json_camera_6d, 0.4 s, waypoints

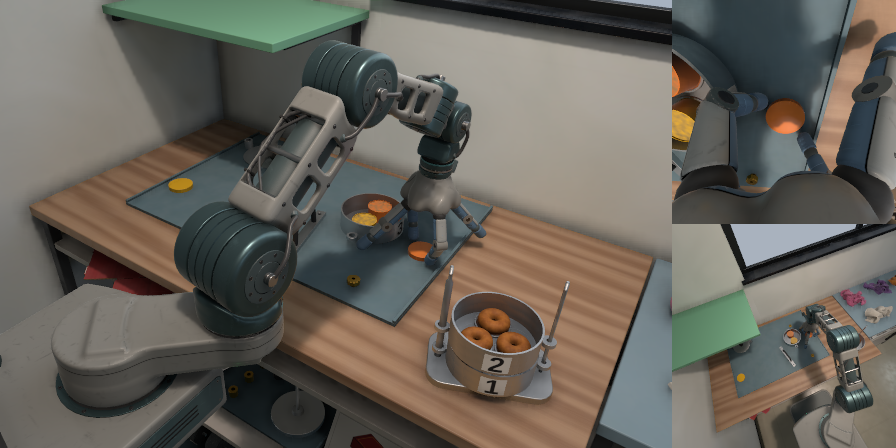R 168 40 1108, -7 84 54, 26 53 -80, 64, tips 0 -42 158, 124 0 138, 0 41 157, -124 0 138. Base. Camera 667, 2 -84 -55
{"arm": {"position": [0.168, 0.040, 1.108], "rotation": [0.964, -0.086, 0.253, 0.259, 0.535, -0.804], "gripper": 0.064, "thumb": [0.000, -0.042, 0.158], "index": [0.124, 0.000, 0.138], "middle": [0.000, 0.041, 0.157], "ring": [-0.124, 0.000, 0.138]}, "base": [0.000, 0.000, 0.000]}

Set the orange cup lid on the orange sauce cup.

{"arm": {"position": [0.168, 0.043, 1.109], "rotation": [0.964, -0.087, 0.252, 0.259, 0.535, -0.804], "gripper": 0.057, "thumb": [0.000, -0.036, 0.158], "index": [0.124, 0.000, 0.138], "middle": [0.000, 0.037, 0.157], "ring": [-0.124, 0.000, 0.138]}, "base": [0.000, 0.000, 0.000]}
